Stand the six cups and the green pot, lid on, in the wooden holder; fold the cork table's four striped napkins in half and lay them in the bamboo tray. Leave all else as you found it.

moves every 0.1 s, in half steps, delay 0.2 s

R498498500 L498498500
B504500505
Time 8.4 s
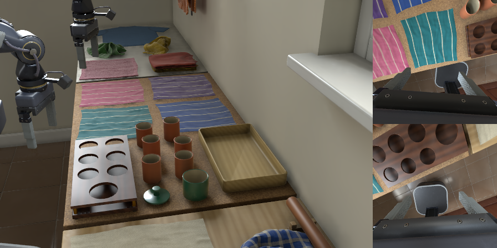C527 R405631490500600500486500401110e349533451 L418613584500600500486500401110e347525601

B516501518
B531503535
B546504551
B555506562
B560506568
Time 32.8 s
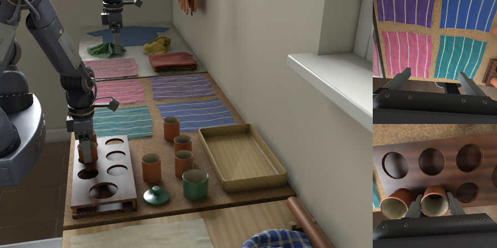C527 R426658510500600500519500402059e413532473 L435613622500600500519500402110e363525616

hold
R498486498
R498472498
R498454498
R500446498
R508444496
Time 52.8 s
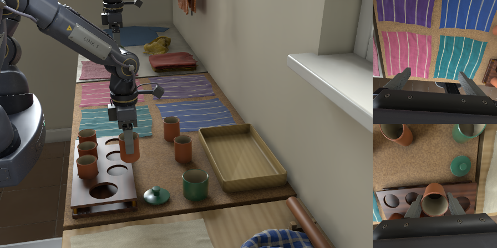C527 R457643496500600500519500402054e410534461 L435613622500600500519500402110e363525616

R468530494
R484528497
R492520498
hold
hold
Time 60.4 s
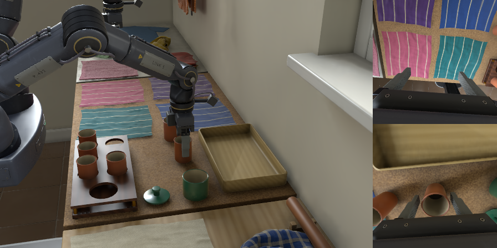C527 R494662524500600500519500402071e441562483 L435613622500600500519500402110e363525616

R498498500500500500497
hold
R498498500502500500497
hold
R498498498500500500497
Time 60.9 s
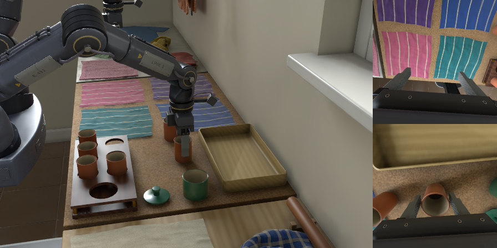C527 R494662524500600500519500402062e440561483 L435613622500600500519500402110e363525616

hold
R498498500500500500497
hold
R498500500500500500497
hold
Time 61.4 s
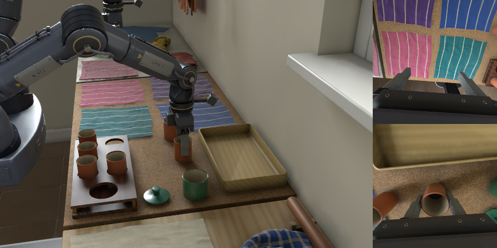C527 R494661524500600500519500402056e440561483 L435613622500600500519500402110e363525616

R500500498500500500497
hold
R498500498500500500497
R498500498500500500497
R498500498500500500497
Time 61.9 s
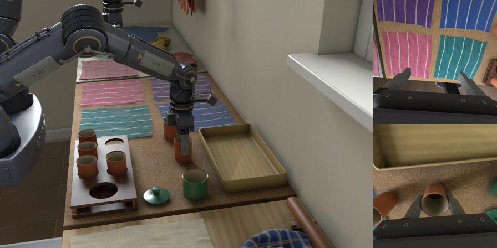C527 R494661524500600500519500402054e441561483 L435613622500600500519500402110e363525616

hold
R498500500498500500497
hold
hold
R498488498
R498476498
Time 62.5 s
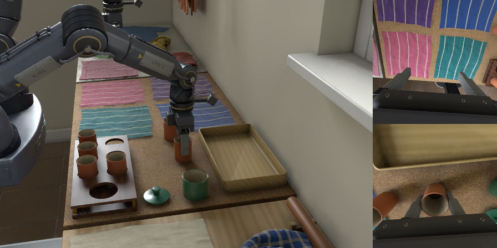C527 R494661524500600500519500402054e441561483 L435613622500600500519500402110e363525616

R500458500
R498446500
R498440500
R492442500
R480452495
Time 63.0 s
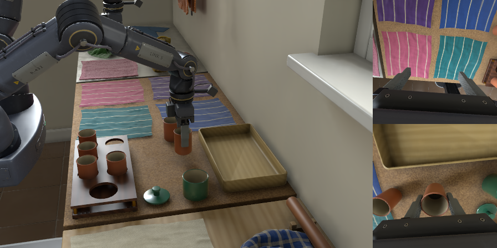C527 R494653523500600500519500402054e438558483 L435613622500600500519500402110e363525616

R466460492
R454476490
R449488487
R445498485
R445498487e475476477
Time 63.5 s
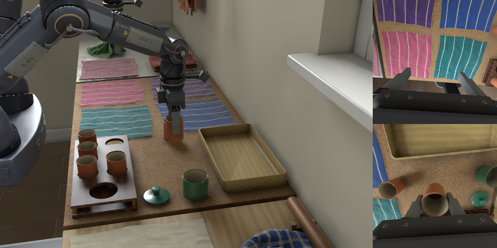C527 R487643522500600500519500402054e432549480 L435613622500600500519500402110e363525616

R443498487
R443498487
R443498487
R443498487
R443498487
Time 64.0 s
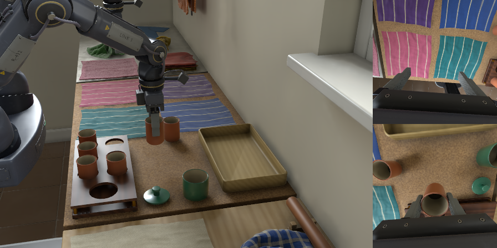C527 R472643519500600500519500402054e425542475 L435613622500600500519500402110e363525616

R443500487
R445498487
R445498487
R445498487
R445502487
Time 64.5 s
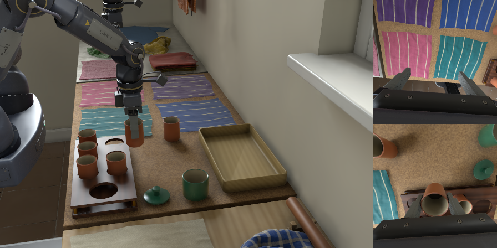C527 R458643516500600500519500402054e417536472 L435613622500600500519500402110e363525616

R451514488
R458528490
R474532495
R488526497
R496514500
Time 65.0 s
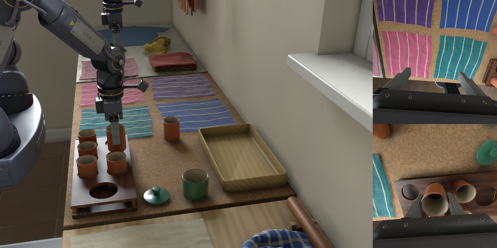C527 R446647514500600500519500402054e412532470 L435613622500600500519500402110e363525616

hold
hold
hold
R500500498
R500506498
R498510498
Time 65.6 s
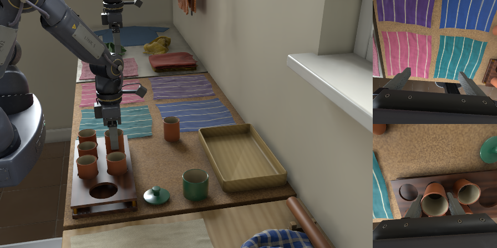C527 R445650514500600500519500402054e414533471 L435613622500600500519500402110e363525616

R498510500
R498510500
R498510500
R498510498
R498510498
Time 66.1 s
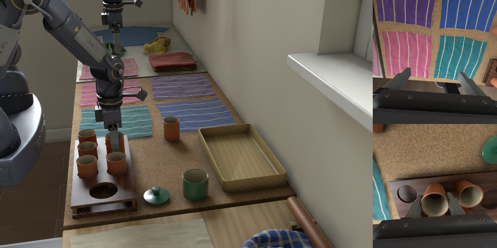C527 R446653514500600500519500402054e416534472 L435613622500600500519500402110e363525616

R498510500
R498510500
R498510500
R498510498
R500508500
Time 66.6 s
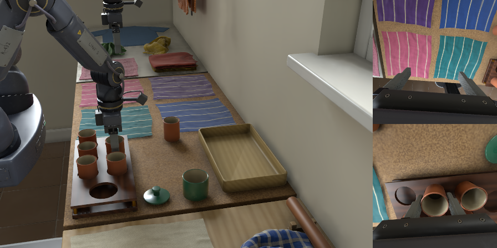C527 R445656514500600500519500402054e418536474 L435613622500600500519500402110e363525616

hold
R498502500
hold
R498502498
hold
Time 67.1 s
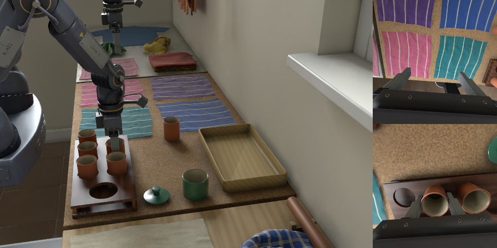C527 R445658514500600500519500402054e419537474 L435613622500600500519500402110e363525616

hold
hold
hold
R498498500500500500497
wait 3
R498500498500500498511
hold
hold
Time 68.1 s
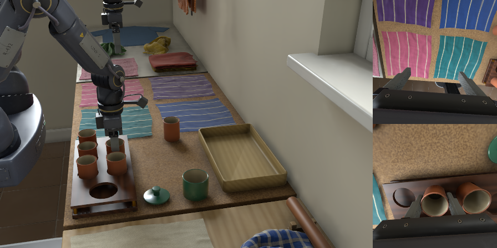C527 R446658514500600500519500402054e419537474 L435613622500600500519500402110e363525616

hold
hold
hold
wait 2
R498486500
R498472500
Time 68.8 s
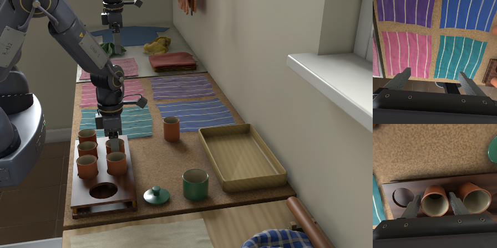C527 R445658514500600500519500402065e419537475 L435613622500600500519500402110e363525616

R498456500
R500448500
R506442504
R511448513500500502500
R521466527
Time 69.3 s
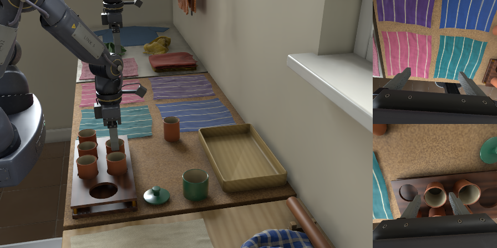C527 R446649514501600500519500402065e414533472 L435613622500600500519500402110e363525616

R532484538500500500503
R536496542
R538498544
R538500544
R540502544
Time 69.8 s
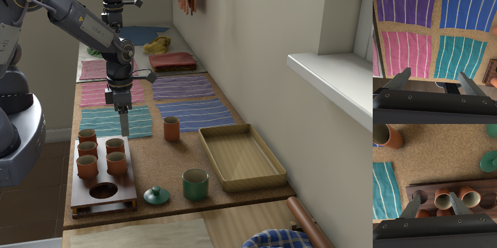C527 R453643522500600500519500402068e415534474 L435613622500600500519500402110e363525616

R538502544
R538500544
R538500544
R538500542500500500503
R538500542
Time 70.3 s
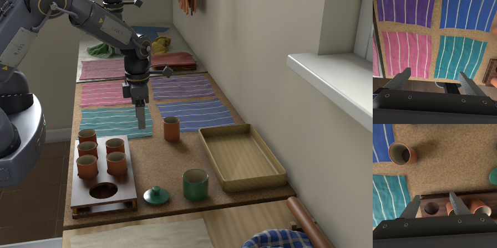C527 R464643534500600500519500402068e423539482 L435613622500600500519500402110e363525616

R538500544
R538500544
R538500542
R538500542
R538502542
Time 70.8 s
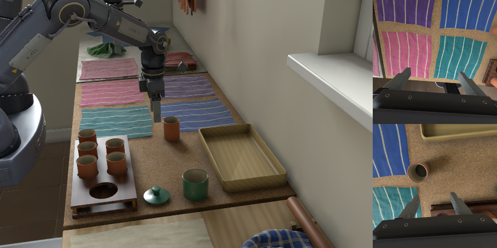C527 R474644545499600499519499402071e430546491 L435613622500600500519500402110e363525616

R536510542
R532520536
R521536525e523544523
R511550513
R504556502
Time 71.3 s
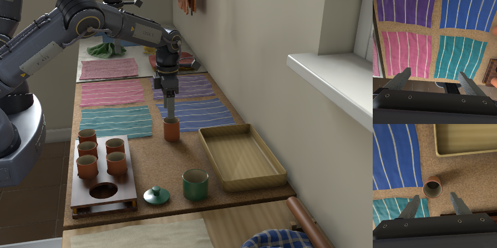C527 R484647555499600499519499402071e435555501 L435613622500600500519500402110e363525616

R500554498
R498546498
R498534498
R498516498
R498504498
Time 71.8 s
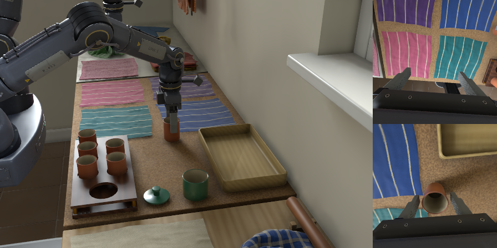C527 R485660556500600499519499402071e439564504 L435613622500600500519500402110e363525616

hold
hold
R498498498502500500497
hold
hold
hold
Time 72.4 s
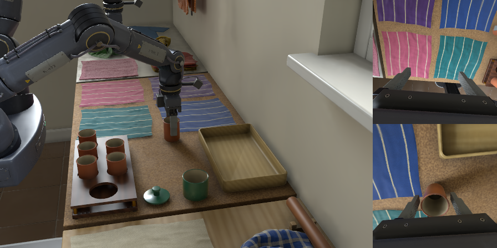C527 R485662556500600500519500402071e440565504 L435613622500600500519500402110e363525616

R498498500500500500497
hold
R498498498500500500497
hold
R500498498500500500497
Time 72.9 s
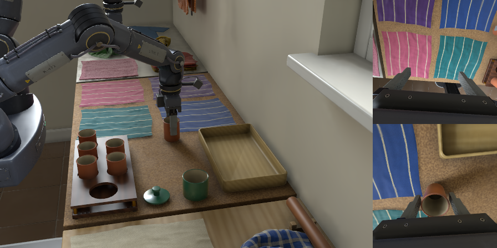C527 R485662556499600500519500402062e440565504 L435613622500600500519500402110e363525616

hold
R498498500500500500497
hold
R498500498500500498497
hold
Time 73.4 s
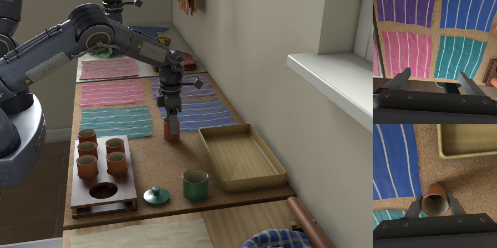C527 R485661556499600500519500402056e440565504 L435613622500600500519500402110e363525616

R498498498500500500497
hold
R498498498500500500497
R498498498500500500497
R498498498500500500497
R498498500500500500497
hold
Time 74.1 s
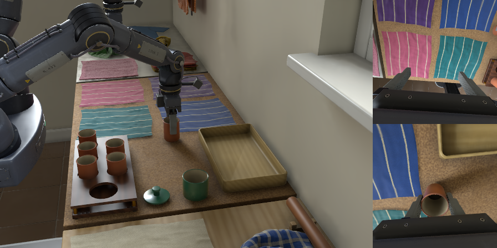C527 R485662556500600500519500402053e440565504 L435613622500600500519500402110e363525616

R500492500500500500497
R500482498
R498468498
R498454498
R498444498
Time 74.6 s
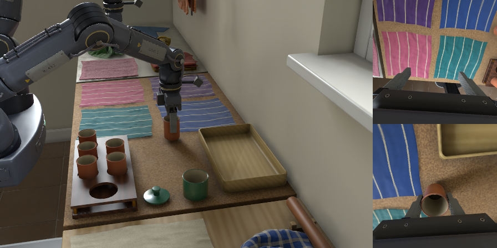C527 R485659556500600500519500402053e439564504 L435613622500600500519500402110e363525616

R498442498
R488446493
R477454487
R465468480
R457482474
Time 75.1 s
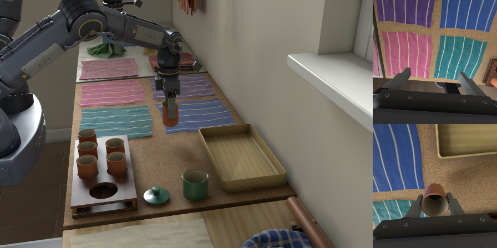C527 R483646555500600500519500402053e436557502 L435613622500600500519500402110e363525616

R451494472
R449498471
R449498471
R451498472
R449498471e481476471
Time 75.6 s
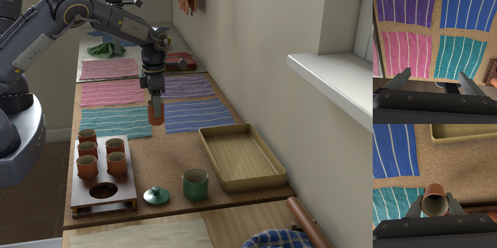C527 R472643549500600500519500402053e430548495 L435613622500600500519500402110e363525616

R449498471
R449498471
R449498471
R449498471
R451498472
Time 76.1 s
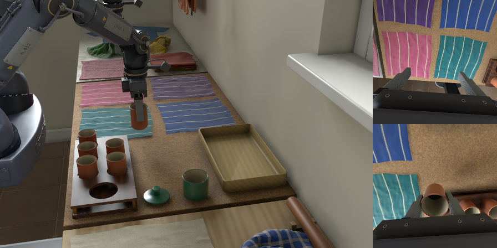C527 R459643543500600500519500402053e425541489 L435613622500600500519500402110e363525616

R451500472500500500500
R449500471
R451508474
R459520478
R471530483
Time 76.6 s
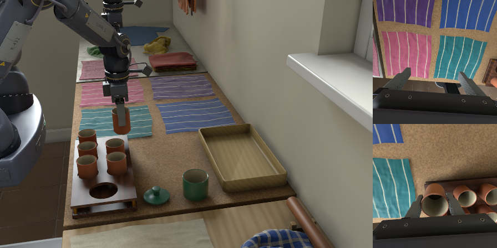C527 R447643536500600500519500402053e418535484 L435613622500600500519500402110e363525616

R484530491
R494522496
hold
R498500498
hold
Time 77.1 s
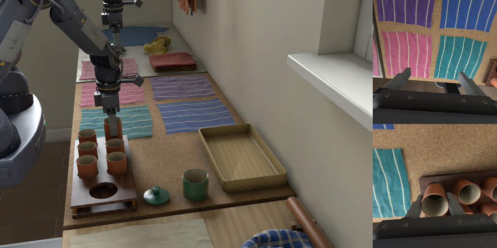C527 R442650533500600500519500402053e418535484 L435613622500600500519500402110e363525616

hold
R500500500
R500506500
R498510500
R498510498
R498510498
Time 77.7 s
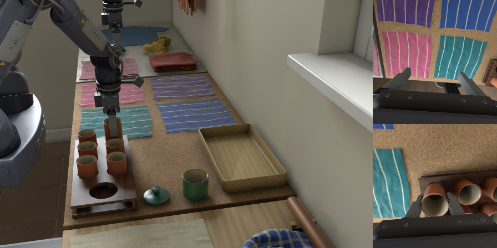C527 R442651533500600500519500402053e418535485 L435613622500600500519500402110e363525616

R498510498
R498510500
R498510500
R498510498
R498510498
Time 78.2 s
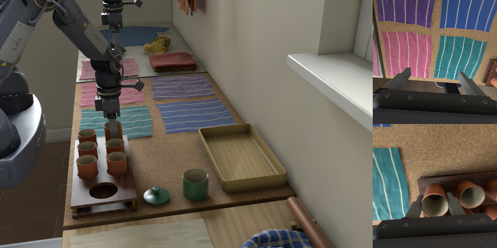C527 R442654533500600500519500402053e420536486 L435613622500600500519500402110e363525616

R498510498
R500510500
R500508500
R498504498
hold
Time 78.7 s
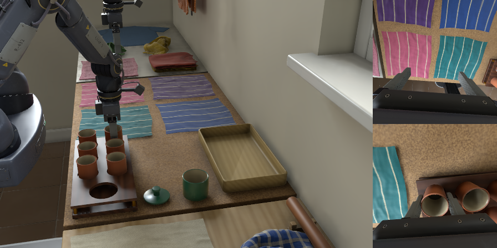C527 R442657533500600500519500402053e421538488 L435613622500600500519500402110e363525616

R498500498
R498502500
hold
hold
R498500498
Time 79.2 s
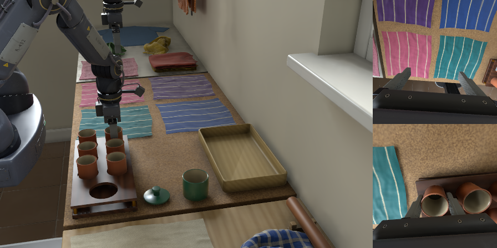C527 R442658533500600500519500402053e422538488 L435613622500600500519500402110e363525616

R500502498
hold
R498498498
hold
hold
R498498500500500500497
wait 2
R500500498500500498512
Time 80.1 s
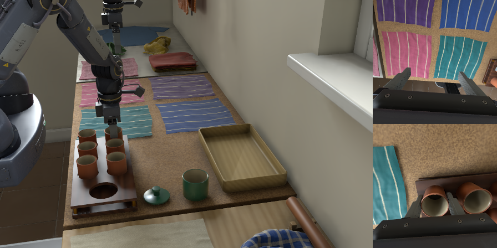C527 R442658533500600500519500402053e422538488 L435613622500600500519500402110e363525616

hold
hold
hold
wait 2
R498486500
R498472500
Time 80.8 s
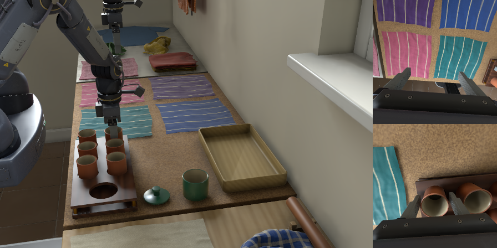C527 R442658533500600500519500402065e422538488 L435613622500600500519500402110e363525616

R498454498
R500446496
R508444490500500502500
R519454481500500502503
R532470470
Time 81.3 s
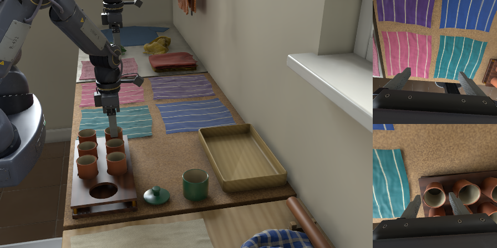C527 R442649533501600500519500402065e417534485 L435613622500600500519500402110e363525616

R540490462500500500504
R546500458
R546500458
R544500458
R544500460500500500504
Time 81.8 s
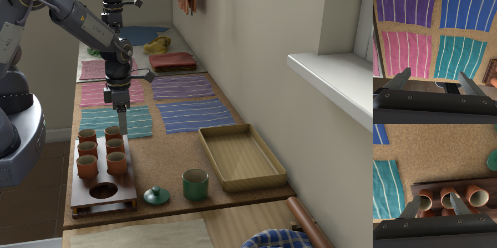C527 R452644524500600500519500402069e416534478 L435613622500600500519500402110e363525616

R544500460
R546500458
R544502458
R544502460500500498503
R544500460
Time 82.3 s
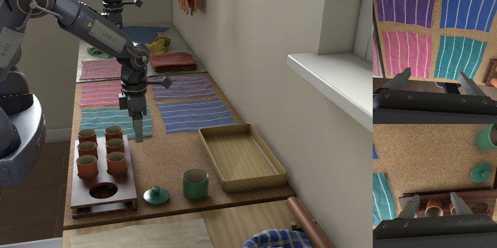C527 R463644514499600500519500402073e418536473 L435613622500600500519500402110e363525616

R544498458
R546500458
R544500460500500500503
R544502458
R544500458
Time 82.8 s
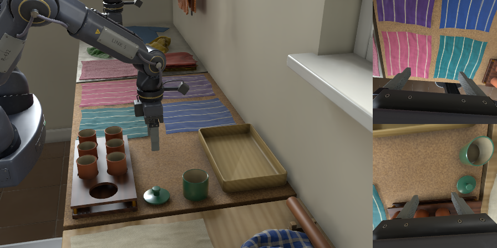C527 R475645503500600500519500402079e421540469 L435613622500600500519500402110e363525616

R544500460
R544500460500500500504
R544500460e521526483
R544500460
R546500458
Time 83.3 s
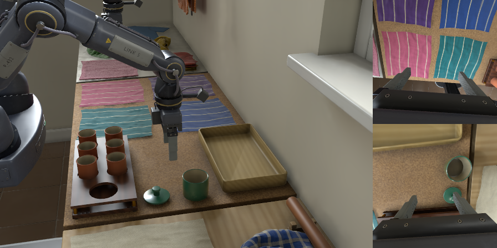C527 R487645493499600500519500402083e425545465 L435613622500600500519500402110e363525616

R544502460500500498503
R542506462
R540514464
R529532473
R515548485
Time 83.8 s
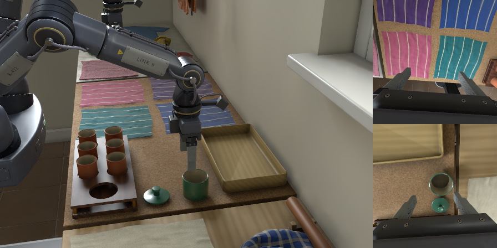C527 R498646482500600500519501402086e430552462 L435613622500600500519500402110e363525616

R504558494
R500556500
R498548500
R498534500
R498518500
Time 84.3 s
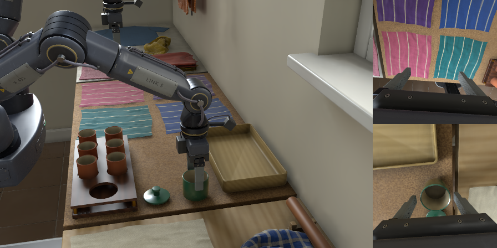C527 R502659479500600500519500402086e436560462 L435613622500600500519500402110e363525616

hold
hold
R498498500500500500496
R498498500
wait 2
R498498500500500500496
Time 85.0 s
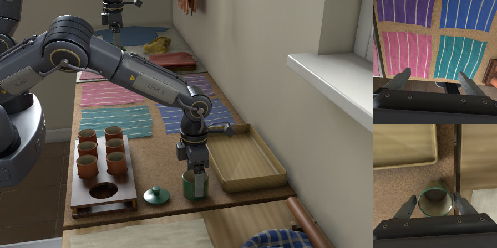C527 R502663479500600500519500402085e437562462 L435613622500600500519500402110e363525616

hold
R498498500500500500496
hold
R498498500500500500496
hold
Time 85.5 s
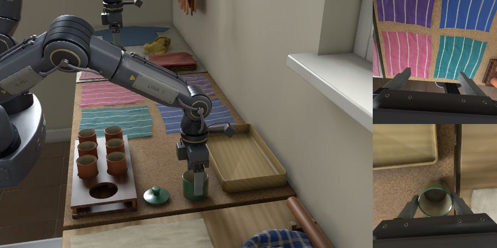C527 R502663479500600500519500402074e437562462 L435613622500600500519500402110e363525616

R498498500500500500496
hold
R498498500500500500496
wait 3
R498488500
R498474500
